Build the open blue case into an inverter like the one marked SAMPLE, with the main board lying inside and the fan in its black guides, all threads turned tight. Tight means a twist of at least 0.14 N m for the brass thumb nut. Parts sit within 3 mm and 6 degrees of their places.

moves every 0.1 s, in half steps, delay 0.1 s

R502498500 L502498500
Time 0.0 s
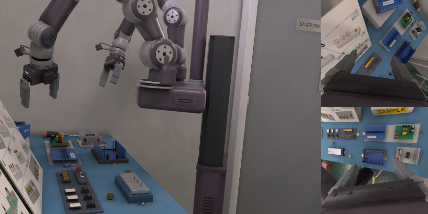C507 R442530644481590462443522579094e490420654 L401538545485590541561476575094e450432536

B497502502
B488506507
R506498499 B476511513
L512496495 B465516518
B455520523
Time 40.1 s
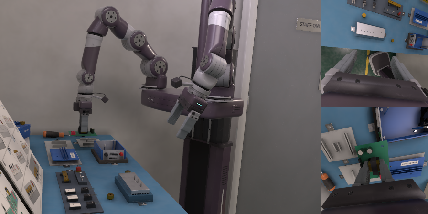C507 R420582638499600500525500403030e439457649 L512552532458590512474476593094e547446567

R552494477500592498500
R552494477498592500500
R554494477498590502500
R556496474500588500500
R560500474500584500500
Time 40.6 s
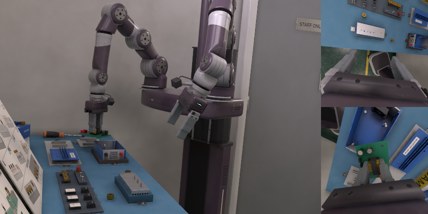C507 R434581631499600500441499419030e448455642 L512552532458590512474476593094e547446567

R562504474500578500500
R554512477500554500500
R543518484500530500500
R525512493
R510504501498504500500
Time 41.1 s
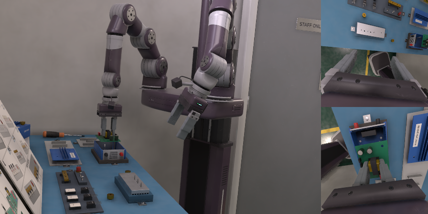C507 R449583624499600501406500465030e457456634 L512552532458590512474475593094e547446567

hold
hold
hold
R500498502
R500498498500498500500e493500491 Le500500502
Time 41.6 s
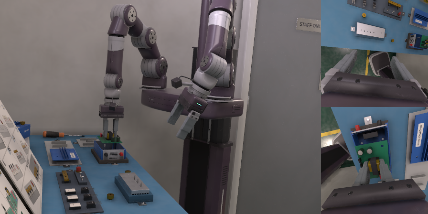C507 R450584624499600500406499467030e458457633 L512552532458590512474475593094e547446567

R500498496500498498500
R498502496
R500508500
R500510502
R500510502498500500500e498514504 Le500500498
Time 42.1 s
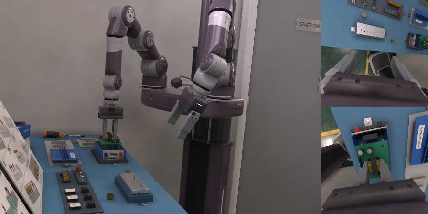C507 R450585623500600501406500466030e456457631 L512552532458590512474475593094e547446567

R500512502e503516508 Le500500496
R502514504e501518506 Le500502496
R500510504e498514502 Le500500496
R500504502e496506500
Re500502502
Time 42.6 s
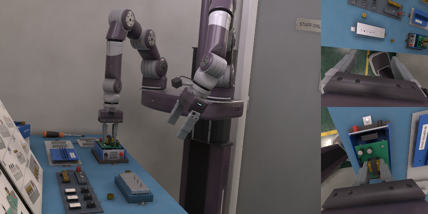C507 R450589623500600500406500466030e456461631 L512552532458590512474475593094e547446566

hold
hold
R500512502e486512483 Le500500502
R500528502
R500536502
R500532502
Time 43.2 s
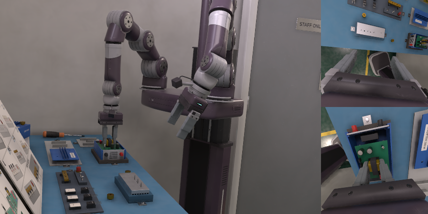C507 R450592623500600500406500466030e454464628 L512552532458590512474476593094e547446566

R500524502
R500516502
hold
R500500502
hold
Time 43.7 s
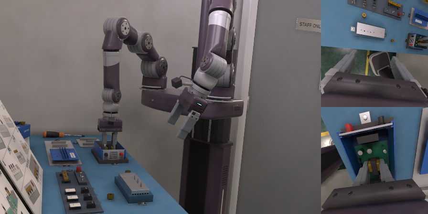C507 R450598623500600500406500466030e452470626 L512552532458590512474475593094e547446566

hold
R500500502500500500511
hold
hold
hold
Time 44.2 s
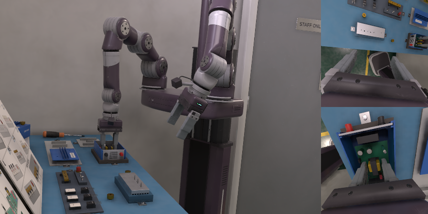C507 R450598623500600500406500466041e452471625 L512552532458590512474475593094e547446566

R500488504
R500472504
R496464500
R487468495
R481474492e495478507 Le500500502
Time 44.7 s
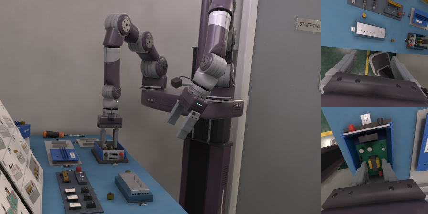C507 R449593623500600500406500466041e453466628 L512552532458590512474475593094e547446566

R479476492e493480507 Le500500502
R466478483500500498497
R439478468
R426482461492500497500
R432490467479500494500
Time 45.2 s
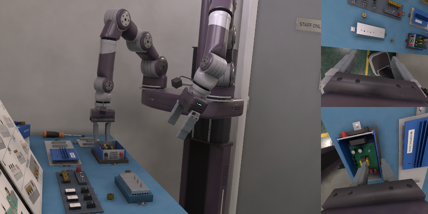C507 R439587618501600500406501466038e451461631 L512552532458590512474475593094e547446566

R441496472471500491500
R445498473463500488500
R447498473456500486500
R445500471450500485500
R439504468444502483500
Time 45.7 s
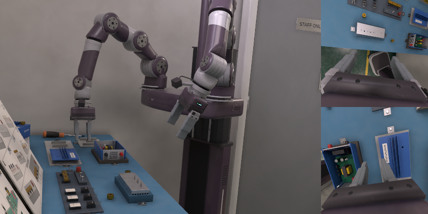C507 R423586609511596473406501466038e439466641 L512552532458590512474475593094e547446566

R435508468444502483500
R447514477459500488500
R465516487475500492500
R485510493
hold
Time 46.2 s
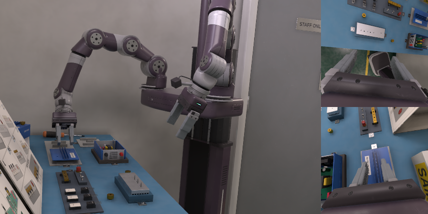C507 R408589602523575438406500466038e425483651 L512552532458590512474476593094e547446566

hold
hold
R502518504500502498500
R505534506
R504534504
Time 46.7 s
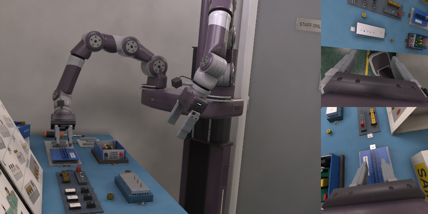C507 R408591602523574437406500466038e424486651 L512552532458590512474475593094e547446566

R502526504
R502514502
R502502502
hold
hold
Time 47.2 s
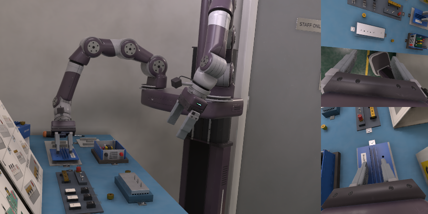C507 R409597602523574437406501467038e423491650 L512552532458590512474476593094e547446566

R502498502500500500462
hold
hold
hold
R502496502
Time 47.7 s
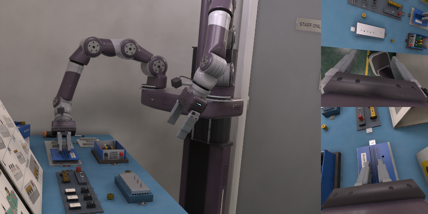C507 R409597602523574437406501467022e423491650 L512552532458590512474476593094e547446566

R506478503
R517456506
R542446518
R567446528
R582452534
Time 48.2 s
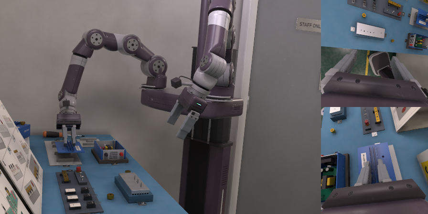C507 R415589605522575437406500467022e425482651 L512552532458590512474475593094e547446566

R588464535500498500500
R590476537
R586486536
R567500528
R546510520
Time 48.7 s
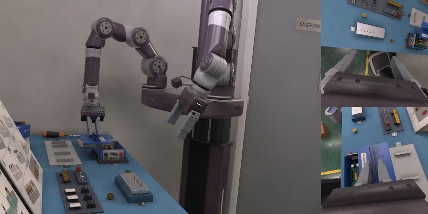C507 R438581614522575437406499467022e434469654 L512552532458590512474475593094e547446566

R523508512
R507502505
hold
hold
R521498508
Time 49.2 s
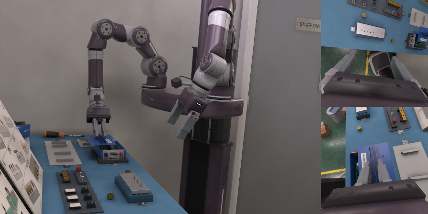C507 R442583615523574437406500466022e434471654 L512552532458590512474475593094e547446566

R542500514
R546500516500500498500
R542500514
R525504510
R511508505
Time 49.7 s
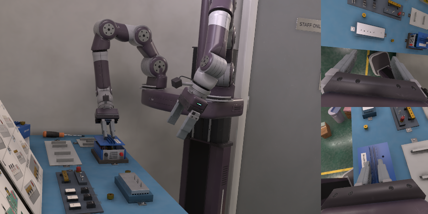C507 R451584618523574437406501467022e437471654 L512552532458590512474475593094e547446566

R502510502
R500514502
R500514502
R500512502
R500506502
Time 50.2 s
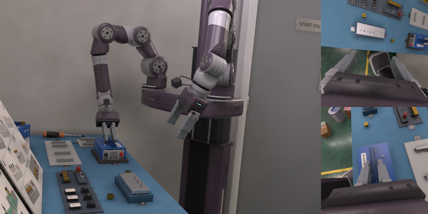C507 R452588618523574437406501466022e435475653 L512552532458590512474476593094e547446566

hold
hold
R502500502500500500510
hold
hold
hold
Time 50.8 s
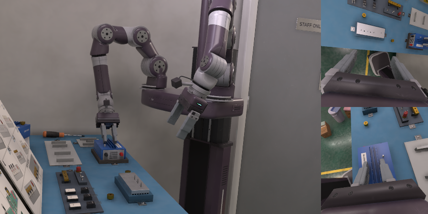C507 R452588618523574437406501466032e435476653 L512552532458590512474475593094e547446566

R502496500
R504484496
R507470487
R518472462
R532480435498500500503
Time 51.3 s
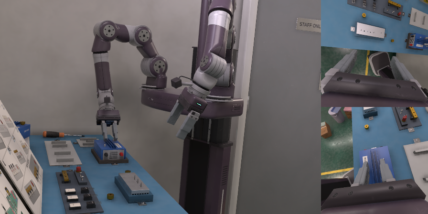C507 R453584616523574437406501467032e437473652 L512552532458590512474476593094e547446566

R540490418
R543498411496500500500
R543502411496500498500
R542506413496500498500e550514435
R542510413494500501500e548520439
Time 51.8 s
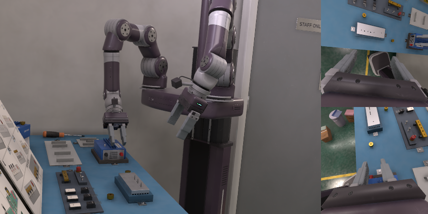C507 R464583592524573436406501466035e452471635 L512552532458590512474476593094e547446566

R540514414e549526443
R540522414496500498500
R536526422496500498500
R527530445
R515528468
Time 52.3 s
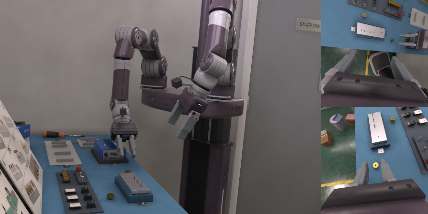C507 R474590569524571434406501466035e465479620 L512552532458590512474476593094e547446566

R507518487
hold
hold
hold
hold
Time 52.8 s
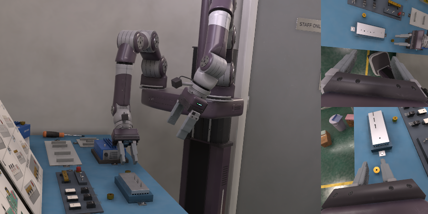C507 R476593566524571434406500466035e467483617 L512552532458590512474475593094e547446566

hold
hold
R498498502
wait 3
R500516502
R500532502
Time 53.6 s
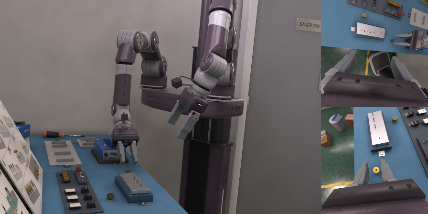C507 R475593566524571434406500466035e467483617 L512552532458590512474475593094e547446566

R500532502
R498524504
R500512504
hold
hold
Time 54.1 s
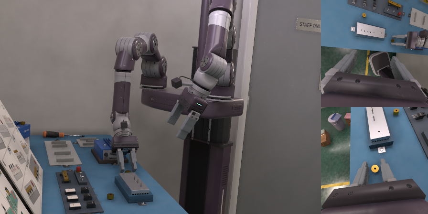C507 R475600566524571434406500466035e466490615 L512552532458590512474475593094e547446566

hold
R498498502498500500476
hold
R500498502500500500500
hold
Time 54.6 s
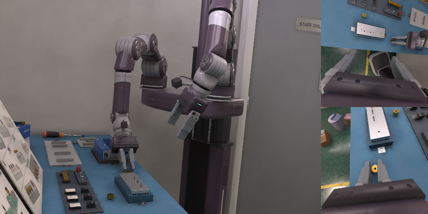C507 R475600566524570433406500466020e466491615 L512552532458590512474475593094e547446566

R500496502
R500482504
R500466504
R497454508
R490448517
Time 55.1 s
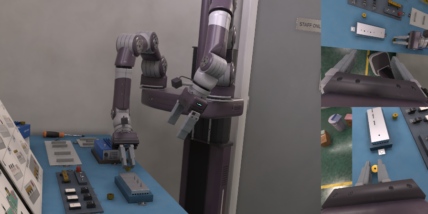C507 R475595566524571433406500466020e466487616 L512552532458590512474475593094e547446566

R476448539
R462452558
R451460571500502500500
R447468578
R448476580500502500500
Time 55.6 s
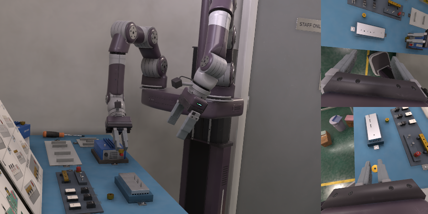C507 R466583580523571433405499467020e460474626 L512552532458590512474475593094e547446566

R448482580
R446490580500502500500
R449498573
R461506556502502500500
R474514539
